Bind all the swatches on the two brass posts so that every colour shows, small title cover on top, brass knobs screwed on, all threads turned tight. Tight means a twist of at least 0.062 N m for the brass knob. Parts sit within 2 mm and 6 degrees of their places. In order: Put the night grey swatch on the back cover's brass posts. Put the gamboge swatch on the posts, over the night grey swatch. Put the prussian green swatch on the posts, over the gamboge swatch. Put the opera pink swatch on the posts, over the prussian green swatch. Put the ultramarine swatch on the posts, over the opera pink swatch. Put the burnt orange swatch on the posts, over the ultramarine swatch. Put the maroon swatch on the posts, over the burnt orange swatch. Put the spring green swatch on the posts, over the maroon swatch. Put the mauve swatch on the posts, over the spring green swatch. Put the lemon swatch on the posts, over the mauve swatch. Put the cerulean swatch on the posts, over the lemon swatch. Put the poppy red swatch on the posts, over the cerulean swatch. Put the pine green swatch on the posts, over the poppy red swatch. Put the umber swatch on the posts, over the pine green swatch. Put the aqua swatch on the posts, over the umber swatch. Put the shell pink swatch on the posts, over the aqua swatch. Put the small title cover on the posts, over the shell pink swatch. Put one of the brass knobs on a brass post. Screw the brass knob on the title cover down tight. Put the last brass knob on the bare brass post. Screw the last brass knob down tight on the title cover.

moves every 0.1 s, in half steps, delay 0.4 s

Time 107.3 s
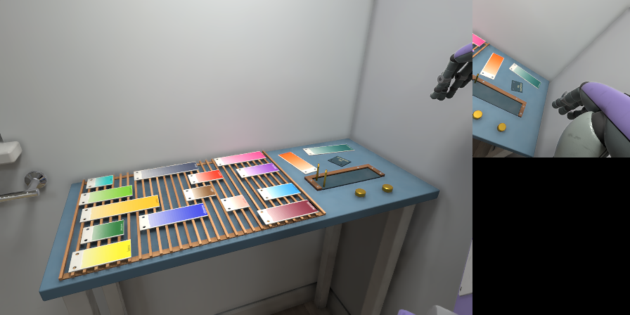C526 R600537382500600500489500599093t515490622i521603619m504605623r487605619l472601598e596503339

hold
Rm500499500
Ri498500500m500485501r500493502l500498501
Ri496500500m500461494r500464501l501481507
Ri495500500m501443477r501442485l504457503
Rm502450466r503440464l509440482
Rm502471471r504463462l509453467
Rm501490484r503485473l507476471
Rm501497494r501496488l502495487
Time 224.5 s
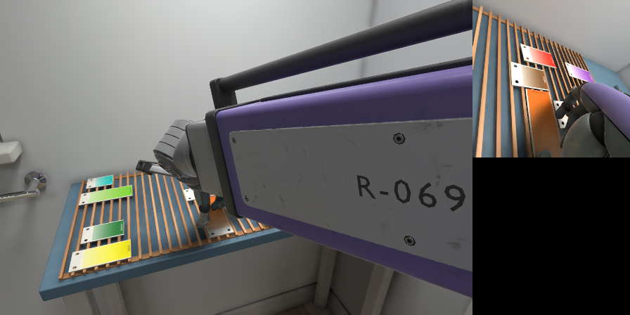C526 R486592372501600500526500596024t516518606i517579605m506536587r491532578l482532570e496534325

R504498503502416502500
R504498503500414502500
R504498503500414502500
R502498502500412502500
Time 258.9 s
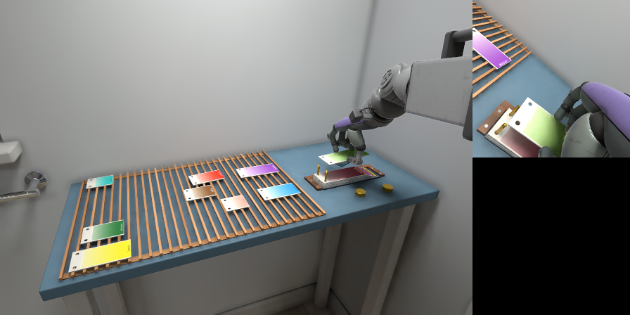C526 R563581411500600500467500594019t517521605i517575605m506535583r492530574l482532566e573526362

R502508500
R500510498
R500510498
hold
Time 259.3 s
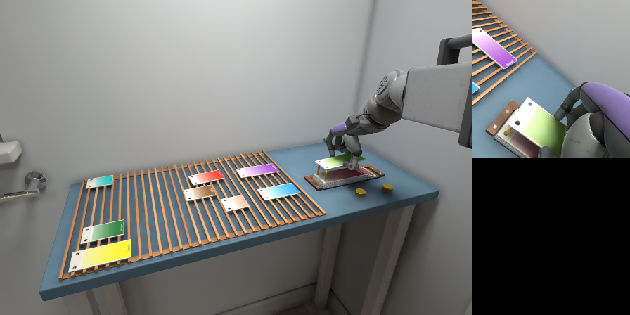C526 R561584410499600500466500594019t517521605i517575605m506535583r492530574l482532566e572528361

hold
hold
R502500498
R502504498
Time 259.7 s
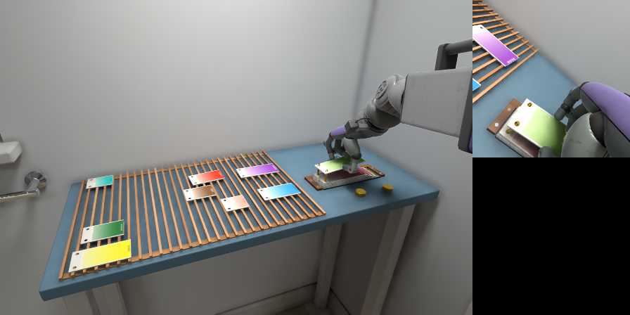C526 R561586410499600500466500594019t517521605i517575605m506535583r492530574l482532566e572530361

R500506500
R500508500
R500508498
R500508498
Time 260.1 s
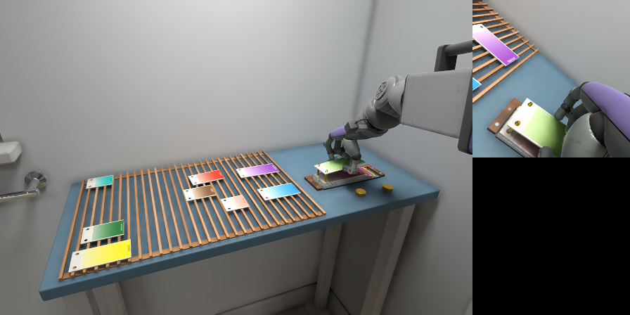C526 R561586410499600500466500594019t517521605i517575605m506535583r492530574l482532566e572530361

R500508498
R500510500
R500510500
R500508498
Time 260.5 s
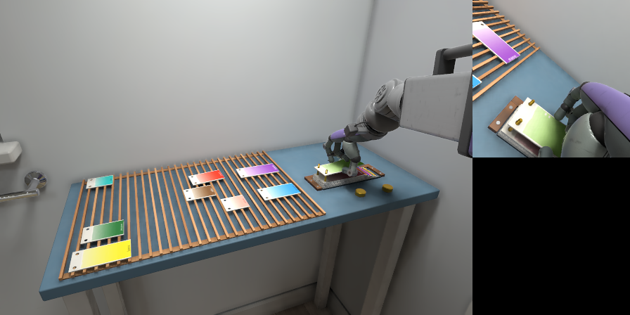C526 R561588410499600500466500594019t517521605i517575605m506535583r492530574l482532566e572532361

R500508498
R502508498
R502508500
R500506500
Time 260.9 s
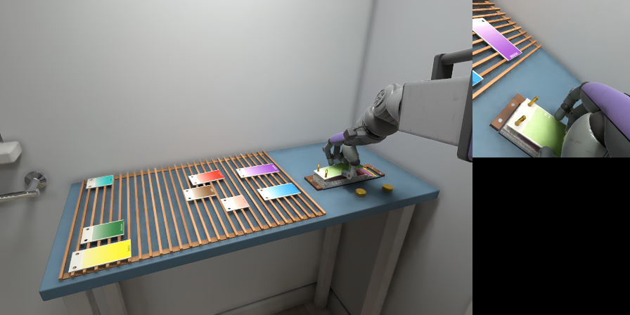C526 R561590410499600500466500594019t517521605i517575605m506535583r492530574l482532566e572533361

R500504498
R500502498
hold
hold
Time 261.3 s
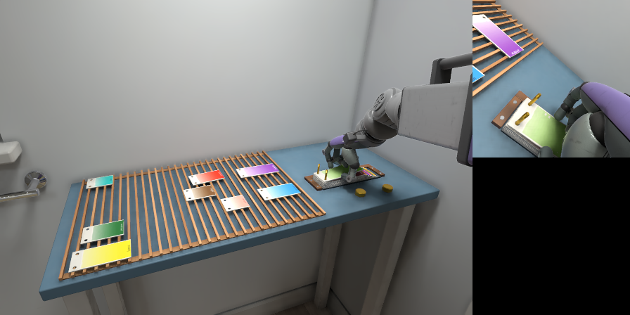C526 R561592410499600500466500594019t517521605i517575605m506535583r492530574l482532566e572535361

Rt500501500i500499500
Rt500501500i500499500r500500499
Rt500499500i500501500r500500499
Rr500500501
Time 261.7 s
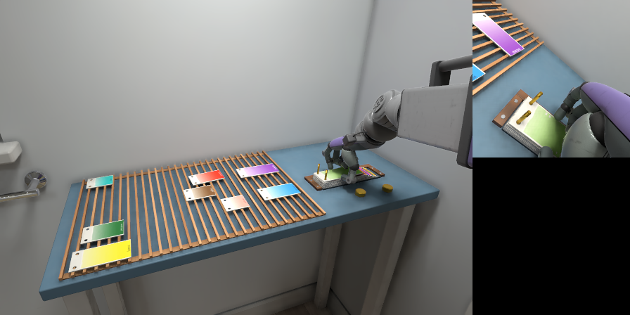C526 R561593410499600500466500594019t517521605i517575605m506535583r492530574l482532566e572536362

Rt500498501i500502500r500500501
Ri500502500r499500500
Rt500497501i500503500r500500499
Rm500500501r500501500l500500501
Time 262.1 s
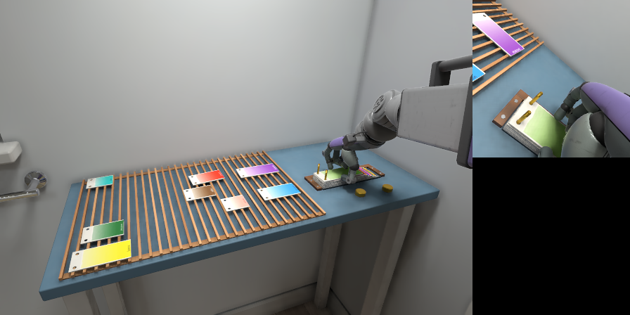C526 R561593410499600500466500594019t517521606i517576605m506535583r492530574l482532566e572536361

Rm500501502r500501501l500500502
Rm500501503r500501502
Rm500501503l500501502
Rr500500501l500501502
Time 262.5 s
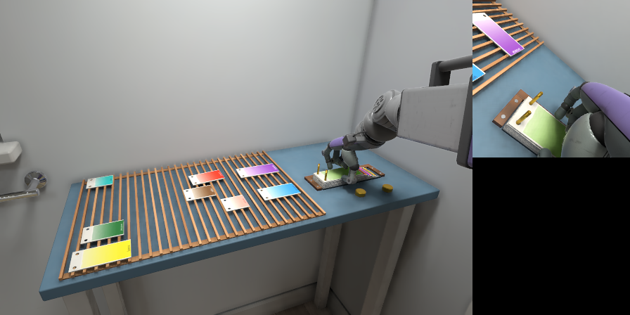C526 R561593410499600500466500594024t517518607i517579605m506535583r492531575l482532567e572536361

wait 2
R500482500i500499500l500500501
R496464499
R471450505l500500501
R441450510
R410468517500502500500
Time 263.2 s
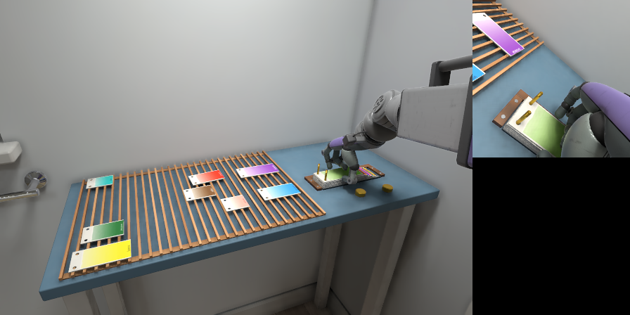C526 R561592410499600500466500594025t517517607i517579605m506536586r492531578l482533569e572535362

R393486522
R382498525500502500500
R380498524502502500500
R381498522502504500500
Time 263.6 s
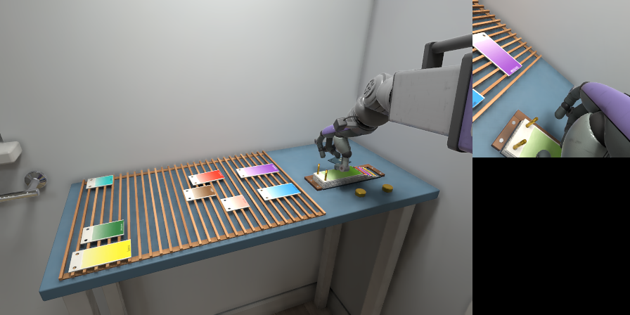C526 R551583412499600500466500594024t517517607i517578605m506536586r492531578l482532570e564528363

R383500523
R395512521500502500500
R414526516
R448538509
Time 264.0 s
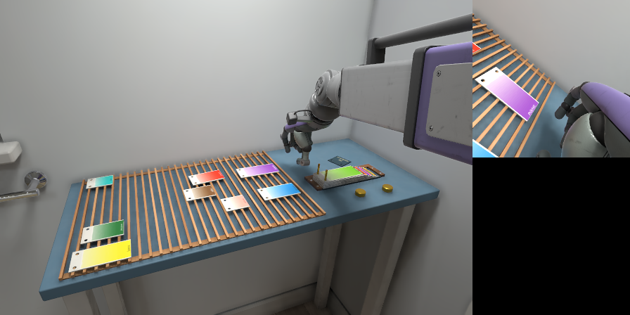C526 R528583417500600500468500595024t517517607i517578605m506536586r492531578l482532570e544528368

R477538502
R498526500
hold
hold
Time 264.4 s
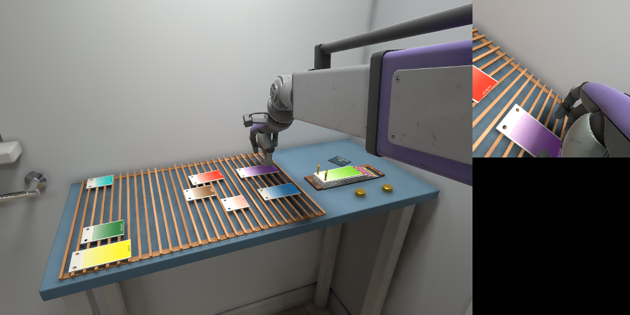C526 R511588421500600500469500595024t517517607i517578605m506536586r492531578l482532570e528532372

hold
hold
hold
R502498498
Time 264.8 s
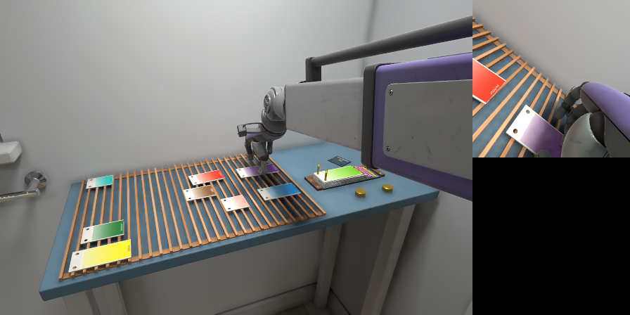C526 R510592421500600500469500595024t517517607i517578605m506536586r492531578l482532570e528535372

R503498496
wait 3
R502506500500502500500
R504516501
R504522501
R502518500
R502510500
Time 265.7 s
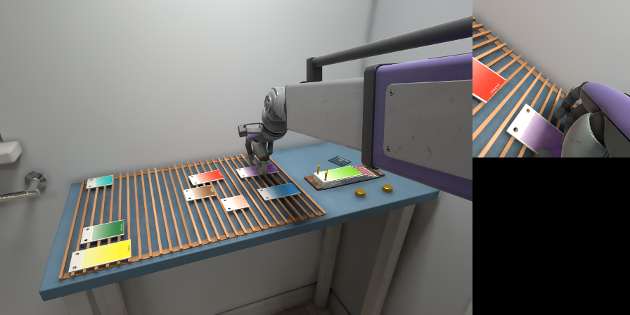C526 R510592421500600500469500595024t517517607i517578605m506536586r492531578l482532570e528535372

hold
hold
Rt500503499i500496500
Rt500504498i500495500
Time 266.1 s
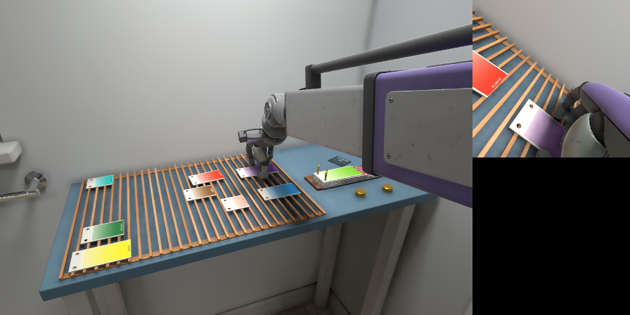C526 R511595421500600500470500595024t517517607i517578605m506536586r492531578l482532570e528538372

Rt500504498i500495500
R500500498t500501500i500499500
Ri500499499m500500499r500499498l501500499
Rm500499497r500499497
Rt500502500i500498500r500499497l501499498
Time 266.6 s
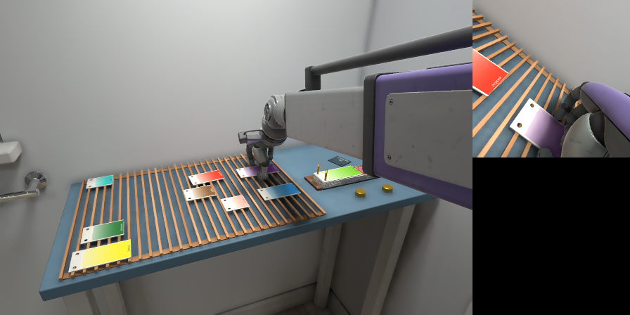C526 R511596421500600500470500595021t517520606i516576605m506536586r492531578l482532570e528539372

Rt500502499m500499497r500500497
hold
Rr500500498l501500499
hold
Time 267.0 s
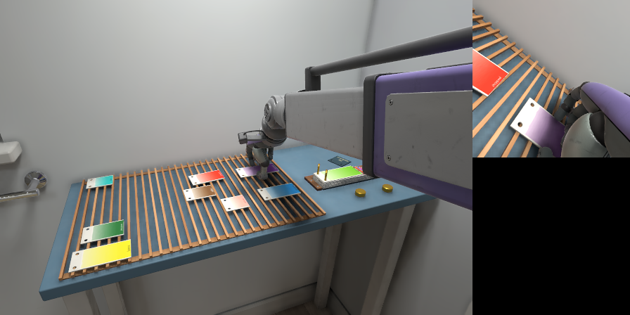C526 R510596421500600500470500595019t517520605i517575605m506535584r492531576l482532569e528539372

hold
R502498498
R502494498
R502480498
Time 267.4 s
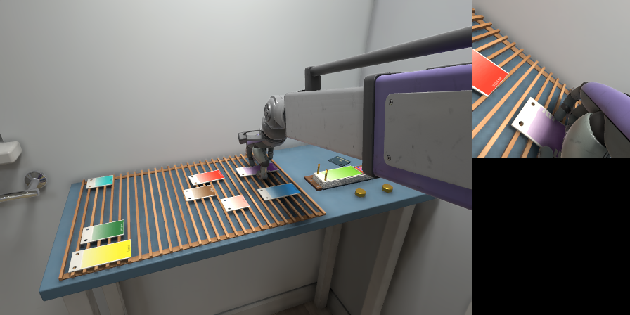C526 R510596421500600500470500595018t517521605i517575605m506535582r492531574l482531567e528539372

R507464497
R523440496
R546428492
R574432484
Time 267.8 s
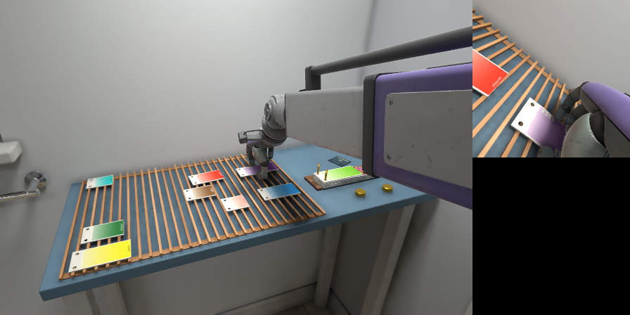C526 R511595421500600500470500595018t517521605i517575605m506535582r492531574l483531567e528538372

R597448480500498500500
R611468478
R617484477500498500500
R619494478500498500500
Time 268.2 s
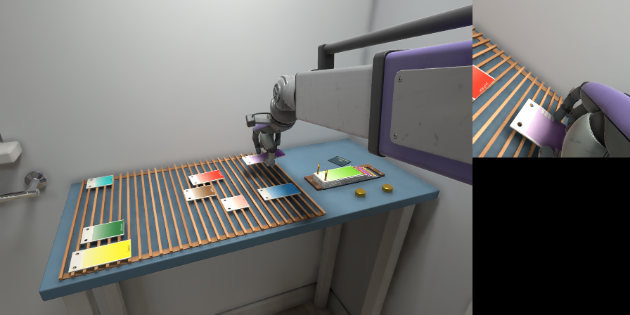C526 R516584420500600500470500595018t517521605i517575605m506535582r492531574l483531567e532530371

R619498478
R611500478500498498500
R599500480500498498500
R576504484
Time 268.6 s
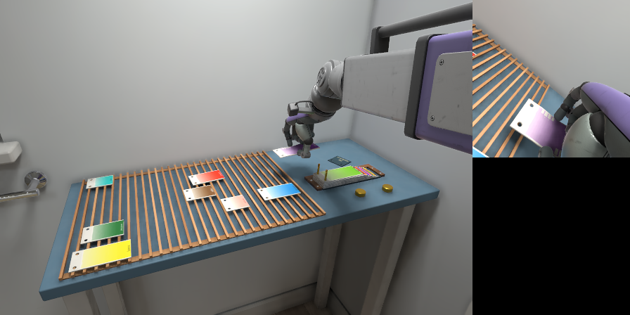C526 R537579416500600500469500595018t517521605i517575605m506535582r492531574l483531567e549524366

R553508489
R525508494
hold
R500500500500498500500
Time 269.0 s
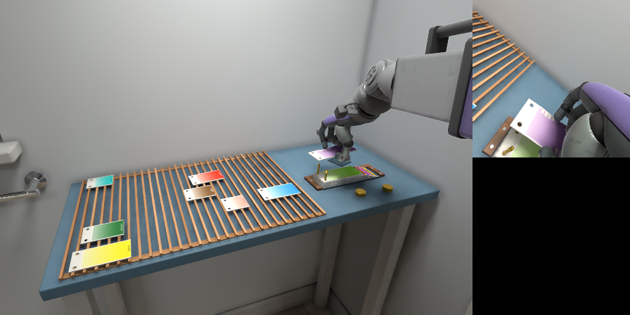C526 R558579412500600501467499595018t517521605i517575605m506535582r492531574l483531567e567524362

hold
R500498498
hold
hold
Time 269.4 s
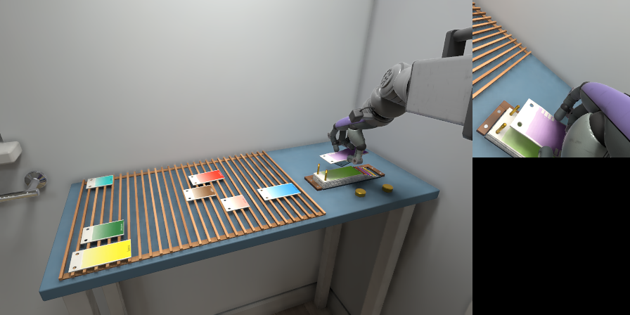C526 R563580411500600500467500595018t517521605i517575605m506535582r492531574l483531567e573525361

hold
R498498500
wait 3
R497504495500500502500
R491510494497502504500
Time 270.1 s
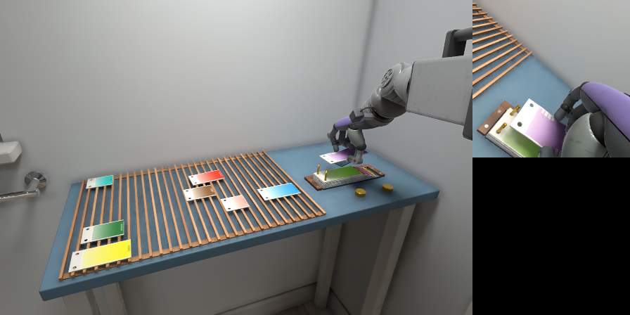C526 R563580411500600500467500594018t517521605i517575605m506535582r492531574l483531567e573525361

R487516494497502506500
R489516494497500508500
R493514495
R499510496500500502500
R500508498
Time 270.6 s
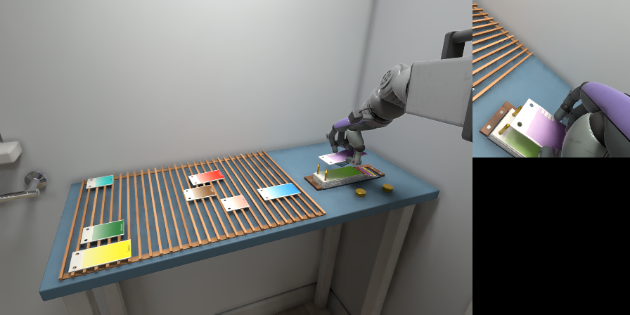C526 R562582411498600499467500594018t517521605i517575605m506535582r492531574l483531567e572527361

R500508498
R500508500
R500508500
hold
